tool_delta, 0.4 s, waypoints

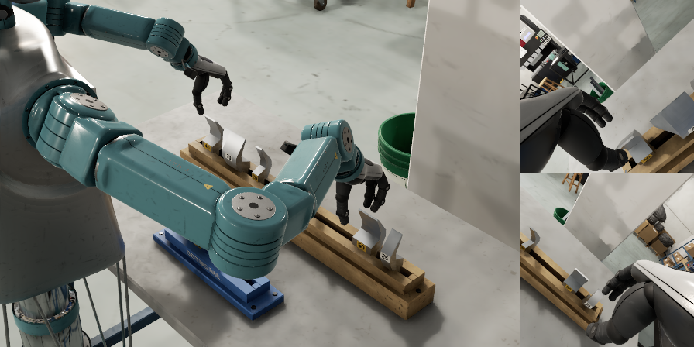R 168 869 1149, 0 100 1, 74 0 67, 50, tips 15 14 124, 21 79 125, 4 79 125. L -118 926 1633, 0 100 0, -75 0 -66, 50, tips 15 -14 124, 21 -79 125, 4 -79 125. Base. Camera 1111, 0 57 82, 100 1 0

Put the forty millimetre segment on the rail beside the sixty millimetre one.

R493502499501500502501t500500500i500500500m500501500 L500500500500500500501t501501500i500500500 B500500500
